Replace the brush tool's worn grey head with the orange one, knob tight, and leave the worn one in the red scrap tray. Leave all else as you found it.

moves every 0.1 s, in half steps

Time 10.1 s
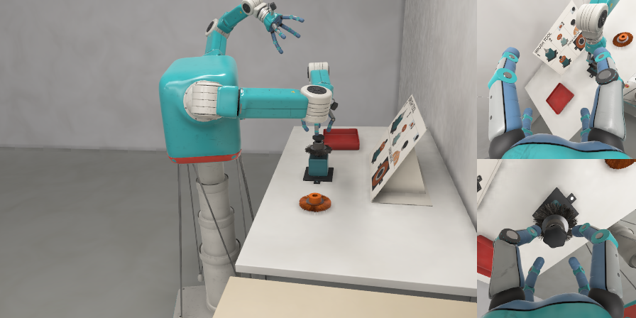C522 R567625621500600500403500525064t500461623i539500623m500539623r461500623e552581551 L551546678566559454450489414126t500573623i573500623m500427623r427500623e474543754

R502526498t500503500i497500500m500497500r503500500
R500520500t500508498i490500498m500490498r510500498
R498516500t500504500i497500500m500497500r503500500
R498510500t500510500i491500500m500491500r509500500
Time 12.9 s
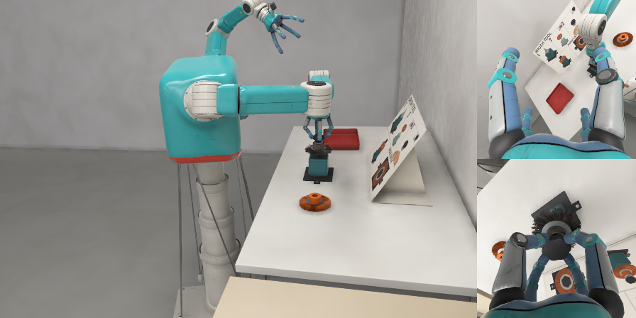C522 R568632621500600499600500495034t500476622i523500622m500524622r475500622e552576551 L551546678566559454450489414126t500573623i573500623m500427623r427500623e474543754

R498494498502388498500
R500494498500388500500
R500494498500388500500
R500494498502394498500t500529482i463499474m499462473r539499472e500500496
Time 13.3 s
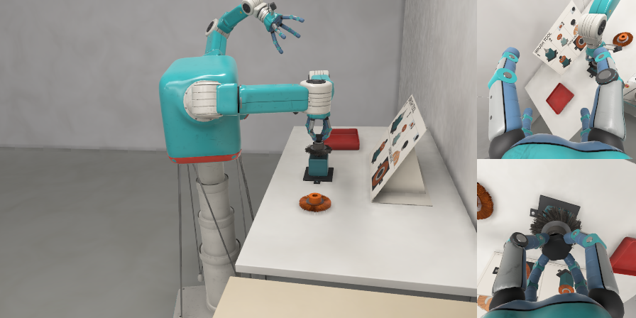C522 R567632621500600499564501577034t500476622i523500622m500524622r475500622e552575551 L551546678566559454450489414126t500573623i573500623m500427623r427500623e474543754

R500494498502434498500t500528483i464499475m499463474r538499473
R500494498500476500500t500529482i463499473m499462472r539499472
Rt500531479i460499469m499459468r542499467
Ri460499469m499459468r542499467
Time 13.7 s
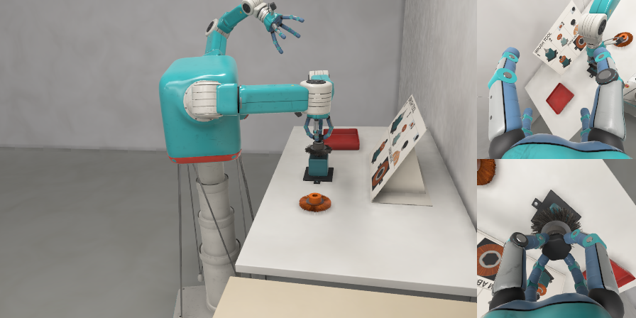C522 R567632621500600500538500593034t500476622i523500622m500524622r475500622e552575551 L551546678566559454450489414126t500573623i573500623m500427623r427500623e474543754

Rt500525486i467499479m499466478r534499478
R500494498500504500500t500509497i487500495m500487495r513500495
R500494498500508500500t500499500i501500500m500501500r499500500
R500494498500512500500t500498500i502500500m500502500r498500500
R500496500500514500500t500497500i502500500m500502500r498500500
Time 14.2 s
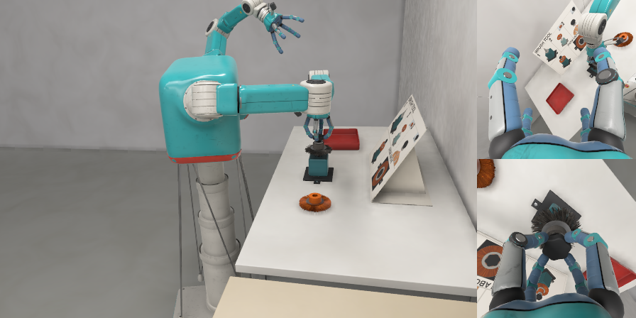C522 R567632621500600500541500591038t500475623i525500623m500526623r473500623e552575550 L551546678566559454450489414126t500573623i573500623m500427623r427500623e474543754

R500498500500528500500t500496500i503500500m500503500r497500500
R500498500500548500500t500495500i505500500m500504500r496500500
R500498500500576502500i505500500
R500498500500598502500i503500500
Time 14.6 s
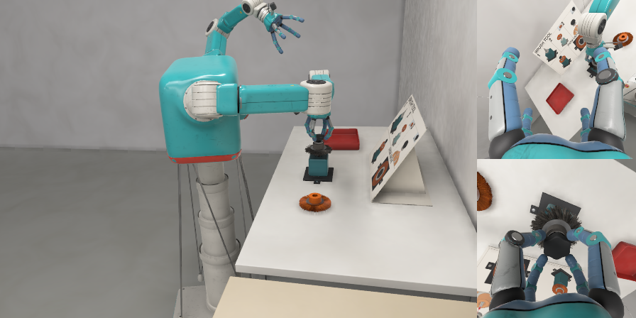C522 R568631621500600500571500571048t500469623i531500623m500531623r470500623e552575550 L551546678566559454450489414126t500573623i573500623m500427623r427500623e474543754

R498500500498610502500
R498498500498612502500e498512498
R498498500498612500500
R498498500498612500500
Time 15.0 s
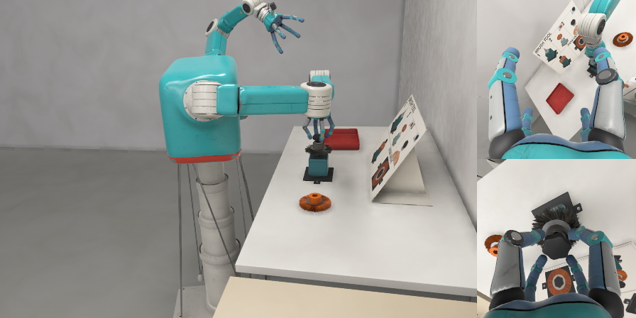C522 R568632621500600500600500497050t500469623i532500623m500532623r469500623e552577551 L551546678566559454450489414126t500573623i573500623m500427623r427500623e474543754

R498498500500612500500
R500496500500612500500
R500496500500612502500
R498498500498612502500
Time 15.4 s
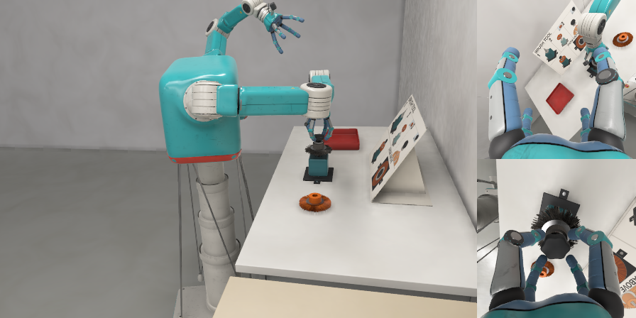C522 R568631621500600500573500431050t500469623i532500623m500532623r469500623e552578550 L551546678566559454450489414126t500573623i573500623m500427623r427500623e474543754

R498498500498612502500
R498498500498612500500
R498498498500612500500e498516496
R498496500500612500500
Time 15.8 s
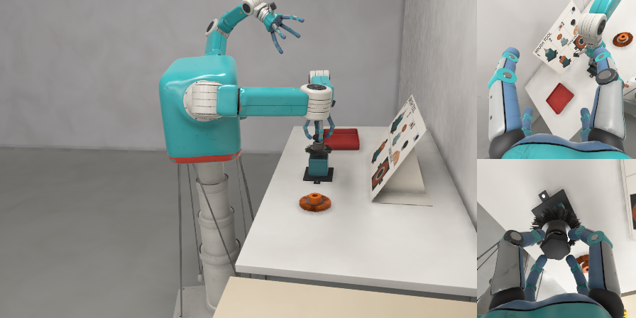C522 R568632621500600500488500401050t500469623i532500623m500532623r469500623e552580550 L551546678566559454450489414126t500573623i573500623m500427623r427500623e474543754

R500498500498612502500
R500498500498612502500
R498498500498612500500
R498496500498614500500
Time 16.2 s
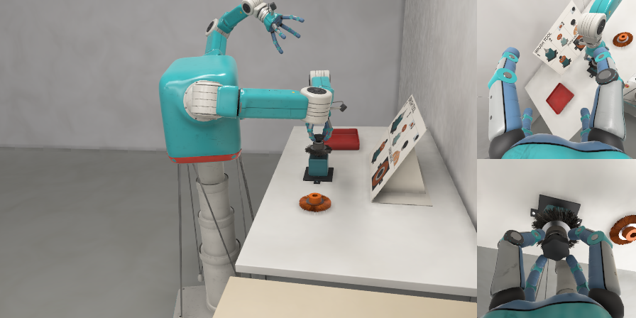C522 R568632621500600500419500441050t500469623i532500623m500532623r469500623e551581551 L551546678566559454450489414126t500573623i573500623m500427623r427500623e474543754

R498496500500614502500
R498498500500612502500
R498498500498612500500
R498498500498612500500
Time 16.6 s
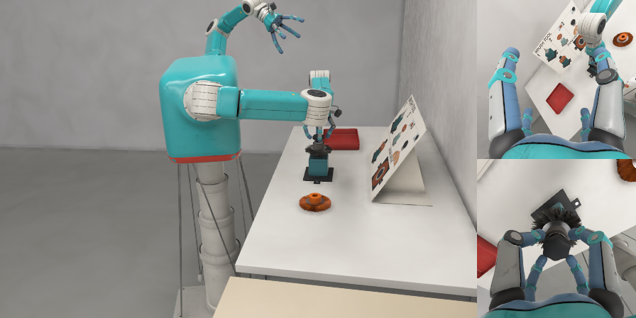C522 R568632621500600500401500510050t500469623i532500623m500532623r469500623e551583551 L551546678566559454450489414126t500573623i573500623m500427623r427500623e474543754

R498498500498612502500e496520502
R500498500498606502500t500503500i496500500m500496500r503500500
R500498500500574500500t500511500i488500500m500488500r511500500
R500496500500538500500
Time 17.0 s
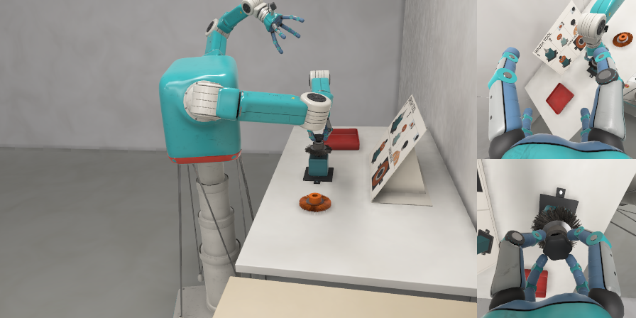C522 R568632621500600500437500577047t500470623i530500623m500530623r470500623e551586551 L551546678566559454450489414126t500573623i573500623m500427623r427500623e474543754

R498498500500514500500t500504500i497500500m500497500r503500500
Rt500506496i486500493m500485493r513500494
Rt500519488i469500480m500468480r530500481
Rt500530480i458500466m500457465r542500467
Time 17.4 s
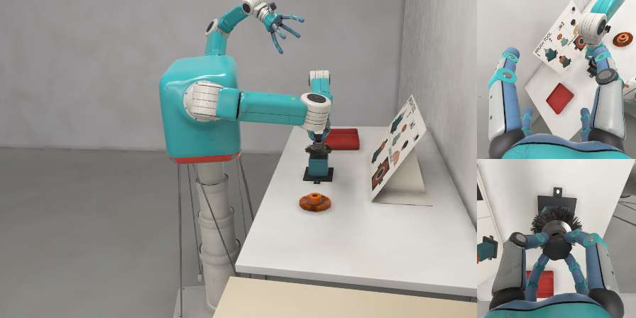C522 R568632621500600500445500583037t500476622i525500623m500526623r475500623e550587551 L551546678566559454450489414126t500573623i573500623m500427623r427500623e474543754

hold
Rt500528482i459500468m500458468r540500469
R500492498i460500469r540500470
R498490498
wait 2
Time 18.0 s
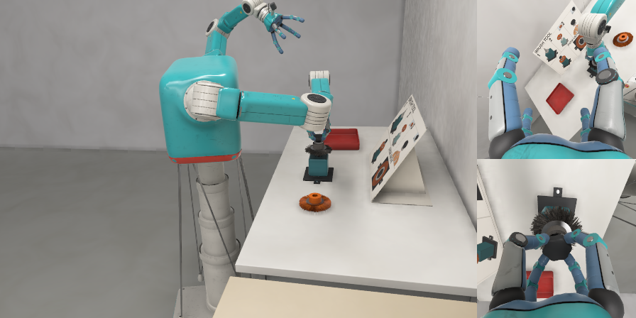C522 R568632621500600500445500583034t500477621i524500622m500525622r476500622e550587551 L551546678566559454450489414126t500573623i573500623m500427623r427500623e474543754

hold
R498490498500456500500
R498490498500410498500
R498490498502390498500
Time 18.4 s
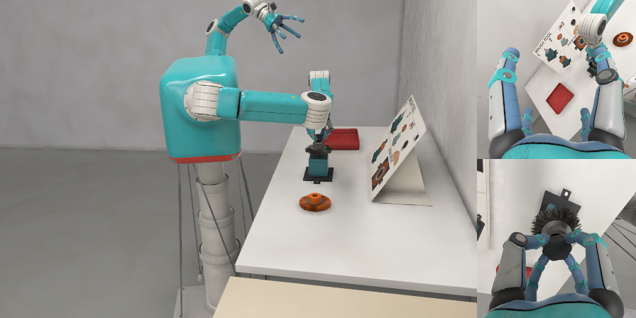C522 R568632621500600500422500562034t500477621i524500622m500525622r476500622e551585551 L551546678566559454450489414126t500573623i573500623m500427623r427500623e474543754

R498490498502388500500
R498490498500388498500
R498490498500388498500
R498490498502388498500
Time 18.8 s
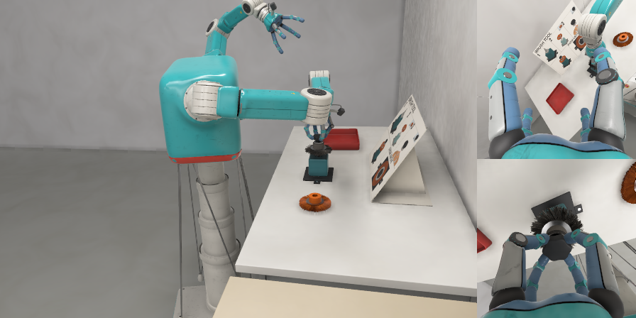C522 R568632621500600499403500476034t500477621i524500622m500525622r476500622e551582551 L551546678566559454450489414126t500573623i573500623m500427623r427500623e474543754

R498490498502388498500
R498490498502388498500
R498490496502388498500e502492498
R498488496502388498500e502496500
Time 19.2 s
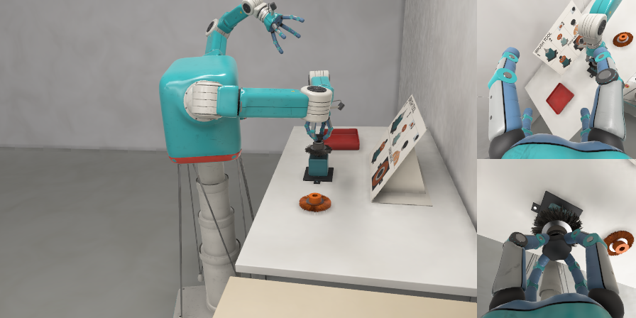C522 R568632621500600500451500413034t500477621i524500622m500525622r476500622e552580551 L551546678566559454450489414126t500573623i573500623m500427623r427500623e474543754

R498488496502388498500
R500490496502388498500
R500490496502388498500
R500488496502388500500
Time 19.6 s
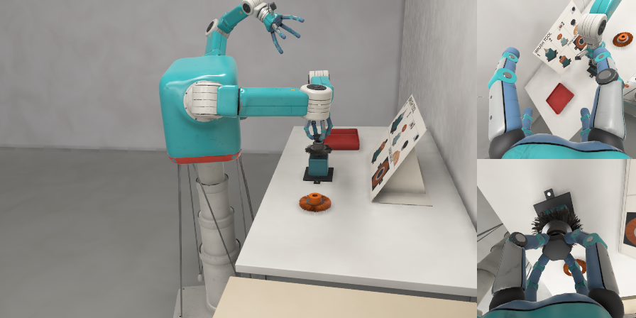C522 R568632621500600500530500405034t500477621i524500622m500525622r476500622e552579551 L551546678566559454450489414126t500573623i573500623m500427623r427500623e474543754

R500490496502388500500
R500490496502388498500
R500488496502388498500
R500490498502388498500
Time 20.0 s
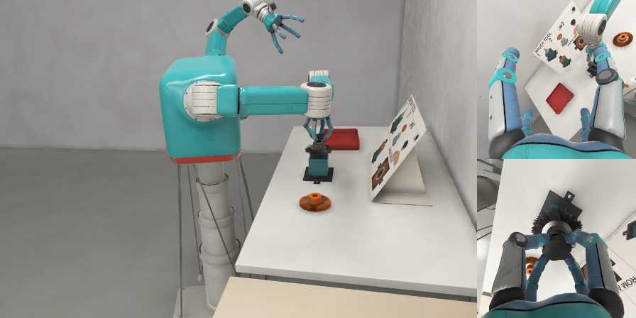C522 R567632621500600500585500448034t500477621i524500622m500525622r476500622e552577551 L551546678566559454450489414126t500573623i573500623m500427623r427500623e474543754

R500490498502388500500
R500488498502388500500
R502488498502388498500
R500488498502388498500
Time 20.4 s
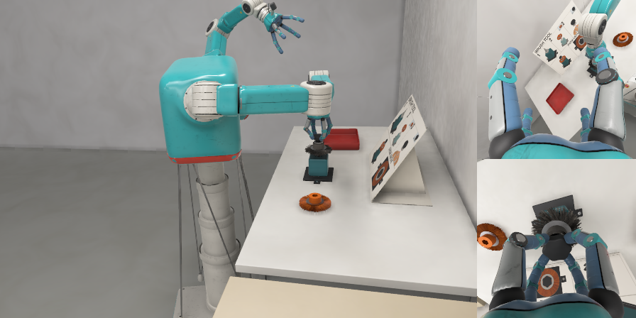C522 R568632621500600500596500526034t500477621i524500622m500525622r476500622e552576550 L551546678566559454450489414126t500573623i573500623m500427623r427500623e474543754

R500488498502388500500
R500490500502388500500e500500500
R500488500502396498500
R500488500500434498500
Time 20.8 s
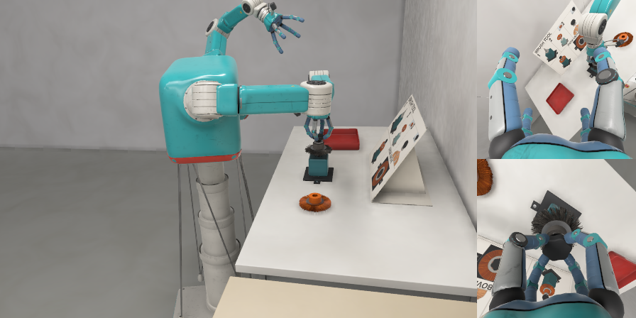C522 R568632621500600500543500590034t500477621i524500622m500525622r476500622e552576550 L551546678566559454450489414126t500573623i573500623m500427623r427500623e474543754

R500490500500474500500
hold
hold
R500490500500504500500t500522488i467500479m500466479r533500479
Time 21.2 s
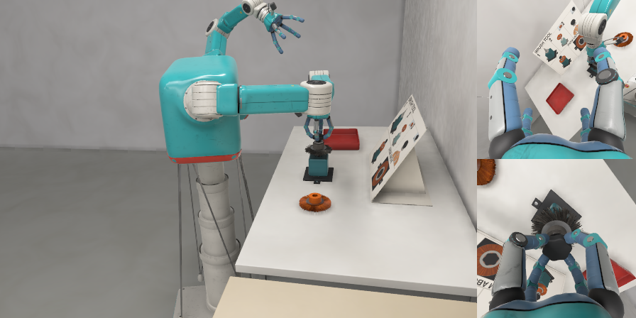C522 R568632621500600500538500592034t500477621i524500622m500525622r476500622e552575550 L551546678566559454450489414126t500573623i573500623m500427623r427500623e474543754

R500490500500508500500t500508497i487500495m500487495r513500495
R500490500500510500500t500499500i501500500m500501500r499500500
R500490500500514500500t500498500i502500500m500502500r498500500
R500492500500528500500t500497500i502500500m500502500r497500500
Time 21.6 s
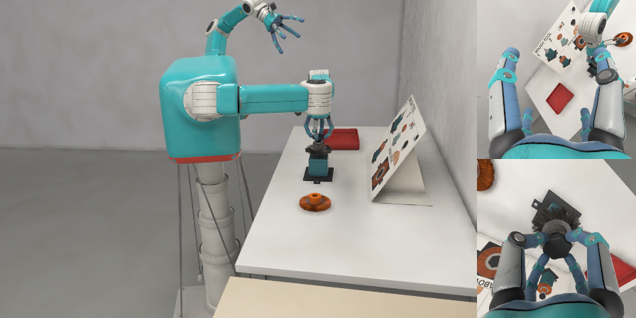C522 R568631621500600500547500588040t500474622i528500623m500527623r474500622e552575550 L551546678566559454450489414126t500573623i573500623m500427623r427500623e474543754

R498494500500548502500i501500500m500502500
R498498500500576502500i500500499r498500500
R498500500498598502500
R498500500498610502500t500499500i502500500m500502500r498500500
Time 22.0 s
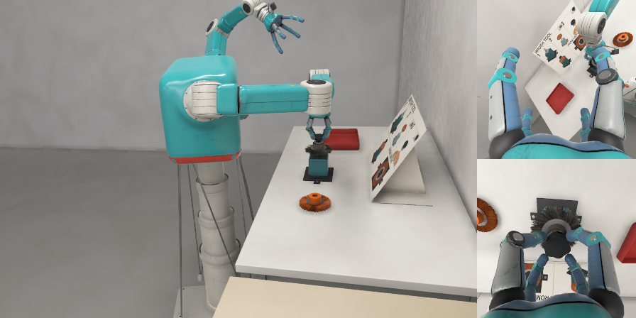C522 R568631621500600500583500555043t500472622i528500622m500529623r472500622e552575550 L551546678566559454450489414126t500573623i573500623m500427623r427500623e474543754

R498498500500612500500
R498498500500612500500t500499500
R498498500500612502500t500498500i502500500m500501500r498500500e500512502
R498498500498614502500t500498501m500501500r498500501
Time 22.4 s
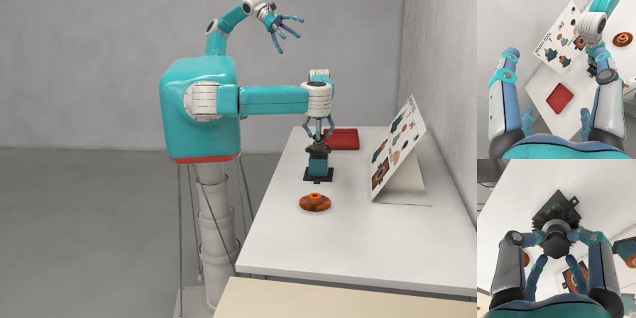C522 R568631621500600500594500466046t500471622i530500623m500530623r470500622e552576550 L551546678566559454450489414126t500573623i573500623m500427623r427500623e474543754

R498498500498614502500t500498501
R500496500498612500500t500498501
R500496500498612500500m500501500
R498496500500614500500
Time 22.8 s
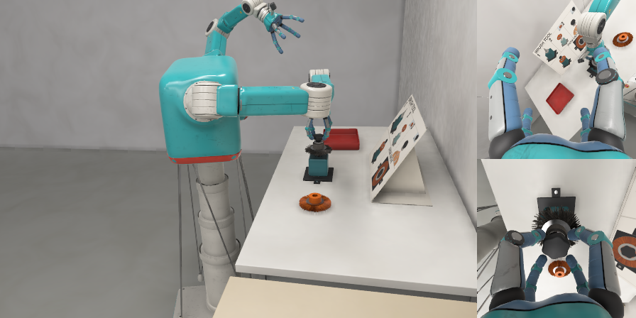C522 R568631621500600500538500407049t500469623i531500623m500531623r469500623e552577551 L551546678566559454450489414126t500573623i573500623m500427623r427500623e474543754

R498498500500614500500
R498498500500612502500e498514500
R498498500500612502500
R500498500498612502500
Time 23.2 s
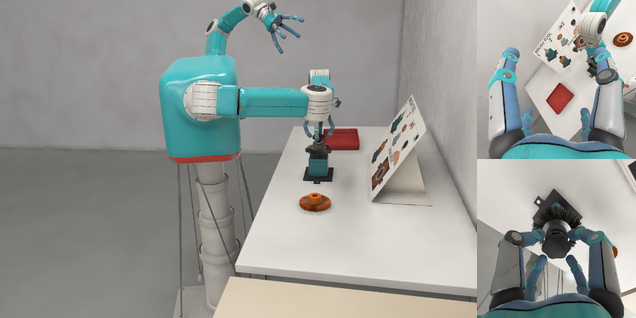C522 R568631621500600500457500410050t500469623i531500623m500532623r469500623e552579550 L551546678566559454450489414126t500573623i573500623m500427623r427500623e474543754

R498498500498614502500
R498498500498614500500
R498498500498612500500
R498496500498612502500
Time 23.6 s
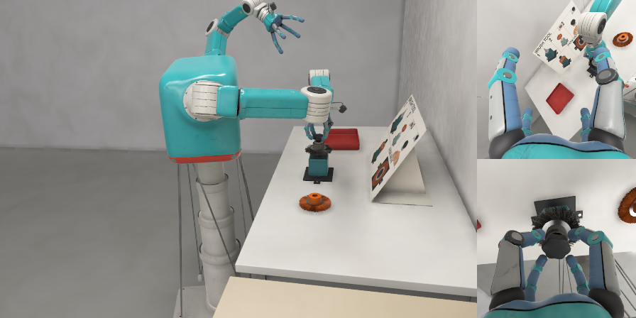C522 R568631621500600500404500471050t500469623i531500623m500532623r469500623e552581551 L551546678566559454450489414126t500573623i573500623m500427623r427500623e474543754

R498496500500614502500e498516502
R500498500498614500500
R500498500498612500500
R498496500498612502500
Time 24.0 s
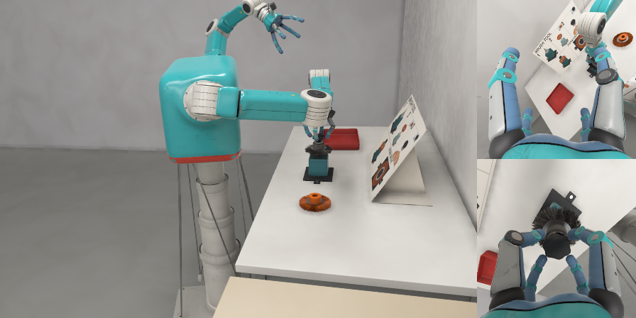C522 R568631621500600500414500552050t500469623i531500623m500532623r469500623e551583551 L551546678566559454450489414126t500573623i573500623m500427623r427500623e474543754

R498498500500606502500t500504500i497500500m500496500r504500500
R500498500500574500500t500512500i489500500m500489500r512500500
R498498500500540500500t500512500m500489500r512500500
R498498500t500501500i497500500m500497500r503500499
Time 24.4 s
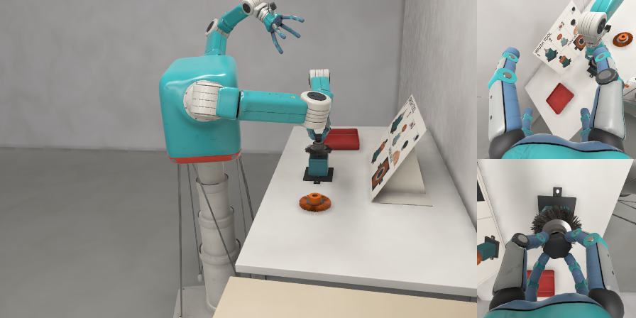C522 R568631621500600500447500585038t500476624i526500624m500527624r475500624e551585551 L551546678566559454450489414126t500573623i573500623m500427623r427500623e474543754

Rt500510494i485500493m500483492r516500492
Rt500523486i468500480m500467479r533500479
Rt500532478i458500467m500457466r543500466
hold
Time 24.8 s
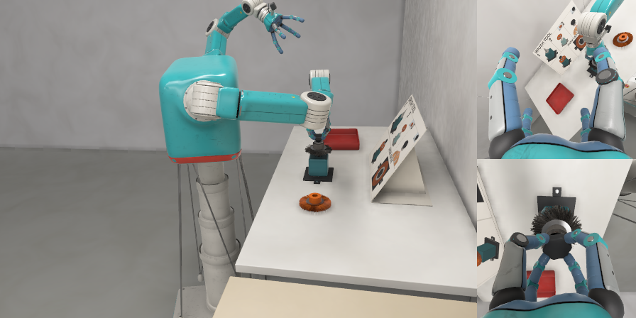C522 R568631621500600500447500585034t500477622i524500622m500525622r476500622e551585551 L551546678566559454450489414126t500573623i573500623m500427623r427500623e474543754

Rt500530480i460500469m500459468r541500468
R498494500500476500500
R498494500500434498500
R498494500500402498500
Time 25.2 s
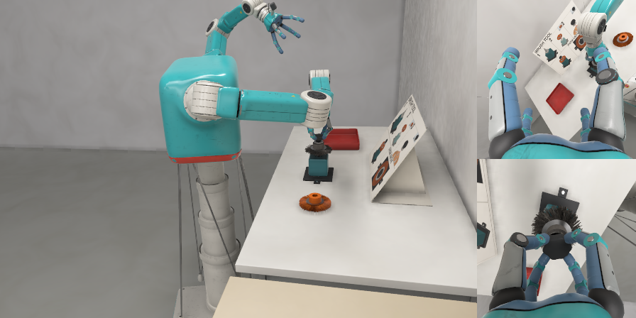C522 R568631621500600500430500571034t500477622i524500622m500525622r476500622e551584551 L551546678566559454450489414126t500573623i573500623m500427623r427500623e474543754

R498494500500390498500e502490500
R498494498502388498500
R498494498502388500500
R498494498500390498500
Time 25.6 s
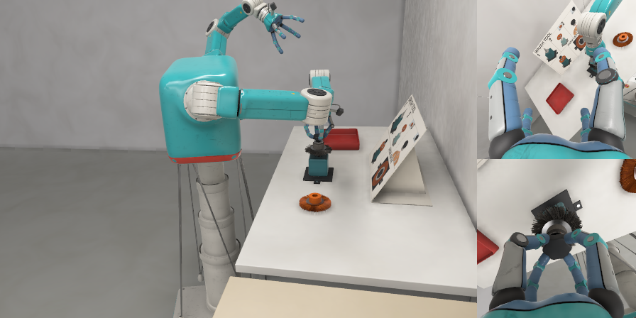C522 R568631621500600500400500497034t500477622i524500621m500525622r476500622e551582551 L551546678566559454450489414126t500573623i573500623m500427623r427500623e474543754

R498494498500390498500
R498494498502388498500
R498494498502388498500
R498494498502388498500
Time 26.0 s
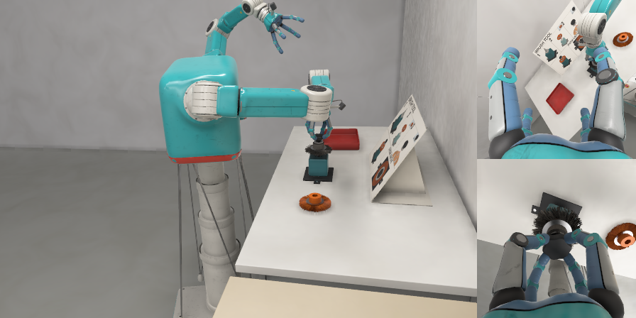C522 R568631621500600500442500419034t500477622i524500621m500525622r476500622e552580551 L551546678566559454450489414126t500573623i573500623m500427623r427500623e474543754

R500494498502388498500
R500494498502390498500e500498496
R500494498502390498500
R500494498502388498500
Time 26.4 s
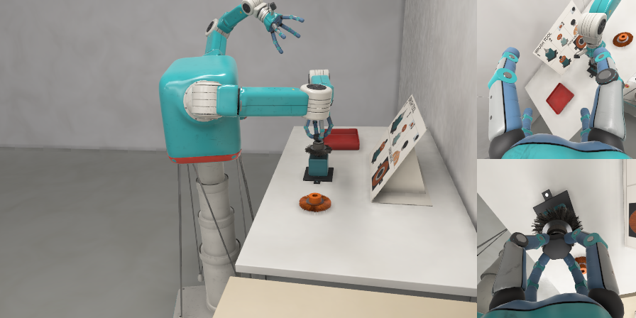C522 R568631621500600500519500402034t500477622i524500621m500525622r476500622e552579551 L551546678566559454450489414126t500573623i573500623m500427623r427500623e474543754

R500494498502388498500
R500494498502390498500
R500494498502390498500
R502494498502388498500
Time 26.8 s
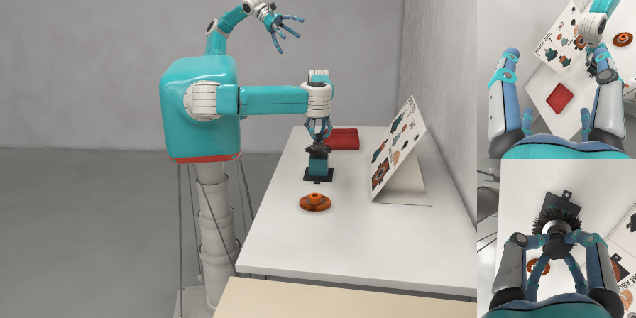C522 R567631621500600500585500447034t500477622i524500621m500525622r476500622e552577550 L551546678566559454450489414126t500573623i573500623m500427623r427500623e474543754

R502494498502388500500
R502494500502390500500
R502494500502390498500
R500494500502388498500
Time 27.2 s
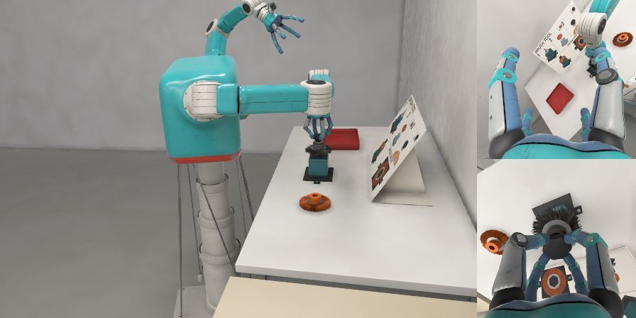C522 R568631621500600500597500526034t500477622i524500622m500525622r477500622e552575551 L551546678566559454450489414126t500573623i573500623m500427623r427500623e474543754

R500494500502388498500e500502498
R500494500502388500500
R500494500502390500500
R500494502500414500500
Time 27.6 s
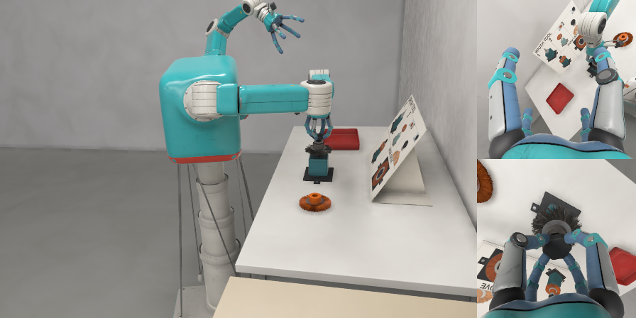C522 R568631621500600500549500587034t500477622i524500622m500525622r477500622e552575550 L551546678566559454450489414126t500573623i573500623m500427623r427500623e474543754

R500494502500456500500
hold
hold
R500494500500504500500t500523487i467500480m500467480r533500479
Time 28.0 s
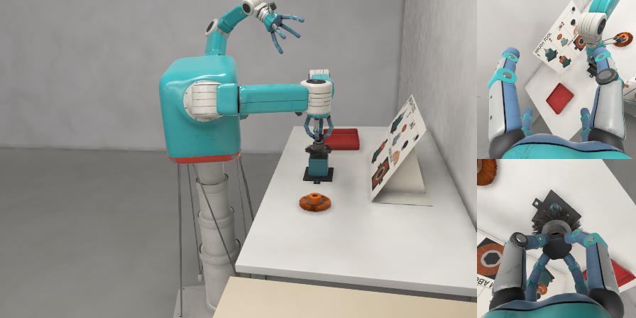C522 R568631621500600499539501592034t500477622i524500622m500525622r477500622e552575551 L551546678566559454450489414126t500573623i573500623m500427623r427500623e474543754

R500494500500508500500t500508496i487500495m500487495r513500495
R500494500500510500500t500499500i501500500m500501500r499500500
R500494500500514500500t500498500i502500500m500502500r498500500
R498496500500528500500t500497500i502500500m500502500r497500500
